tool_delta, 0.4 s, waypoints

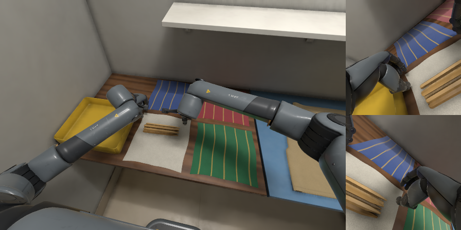R 62 577 455, 0 100 0, 20 0 98, 32, tips 17 23 123, 26 71 125, 6 71 124, -13 40 67. L -145 573 494, 3 100 0, -19 1 -98, 32, tips 17 -22 124, 26 -71 125, 6 -71 124, -13 -40 66. Base. Head 11 50. Camera 627, 0 77 64, 100 0 0

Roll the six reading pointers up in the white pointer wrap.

R501500504500500500501t499499500i500500500m500500500r500500500 L500499505500500500499t500500500i500499500m500500500r500500500 B500500500
